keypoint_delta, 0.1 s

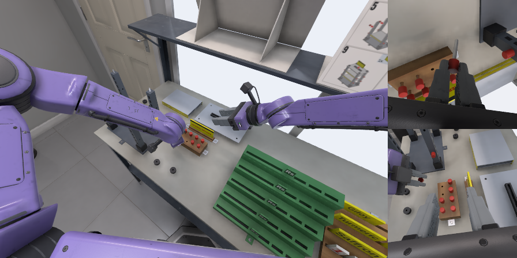R 96 414 385, -66 58 47, 58 0 81, 43. L -84 543 384, -7 88 47, -48 -44 76, 14. Base. Head 6 52. Camera 650, 0 78 62, 100 0 0

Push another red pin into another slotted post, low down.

R500500500 L499507488481497495461489516 B500500500
